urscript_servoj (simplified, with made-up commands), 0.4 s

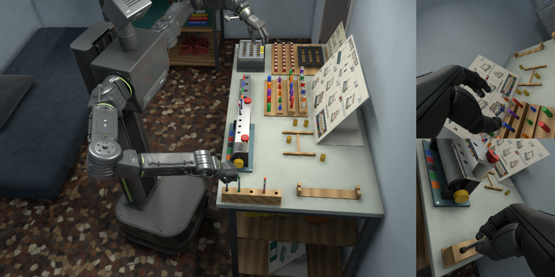R joints 106 62 -123 104 111 -35 -28, 509 -233 115, 0 0 -100, 56 83 0, 0, tips 12 33 104, 20 47 105, 5 45 105, -9 34 54, -18 33 48. L joints 106 103 -90 122 101 -48 -7, 439 375 293, 31 -15 -94, -85 40 -34, 41, tips 12 -13 104, 20 -66 105, 5 -66 105, -8 -34 55, -18 -33 50. Torso joints 700. Base. Camera 831 -978 1190, -31 62 -72, 92 38 -7
right: servoj([1.8564, 1.0861, -2.1548, 1.8132, 1.9350, -0.6182, -0.4908])
right: rq_move(254)
right: set_thumb([0.012, 0.033, 0.104])
right: set_index([0.020, 0.047, 0.105])
right: set_middle([0.005, 0.045, 0.105])
right: set_ring([-0.009, 0.034, 0.054])
right: set_little([-0.018, 0.033, 0.048])
left: servoj([1.8439, 1.7992, -1.5689, 2.1273, 1.7699, -0.8403, -0.1243])
left: rq_move(126)
left: set_thumb([0.012, -0.013, 0.104])
left: set_index([0.020, -0.066, 0.105])
left: set_middle([0.005, -0.066, 0.105])
left: set_ring([-0.008, -0.034, 0.055])
left: set_little([-0.018, -0.033, 0.050])
set_torso([0.700])
set_base([0.000, 0.000, 0.0000])

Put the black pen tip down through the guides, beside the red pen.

right: servoj([1.9170, 1.1055, -2.1240, 1.8323, 1.9469, -0.6957, -0.4633])
right: rq_move(255)
right: set_thumb([0.013, 0.036, 0.103])
right: set_index([0.019, 0.044, 0.104])
right: set_middle([0.005, 0.044, 0.104])
right: set_ring([-0.009, 0.034, 0.052])
right: set_little([-0.018, 0.033, 0.046])
left: set_thumb([0.012, -0.012, 0.105])
left: set_index([0.021, -0.067, 0.105])
set_base([0.000, 0.000, -0.0001])
